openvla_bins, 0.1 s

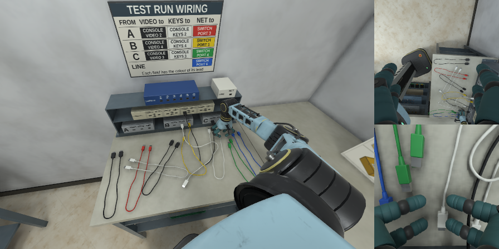R 209 67 834, 0 73 69, -99 11 -11, 23, tips 19 -20 109, 19 19 109, -19 20 109, -19 -20 109. L -494 -19 122, 0 71 71, -22 -69 69, 112, tips 19 66 131, 19 -66 131, -19 -66 131, -19 66 131. Base. Head -38 45. Camera 647, 0 -71 -71

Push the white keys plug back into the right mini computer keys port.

126 130 130 128 128 128 53 128 128 128 128 128 128 128 128 128 128 128 128 128 128 128 128 128 128 255 128 128 128 128 128 128 128 128 128 128 128 128 128 128 128 128 128
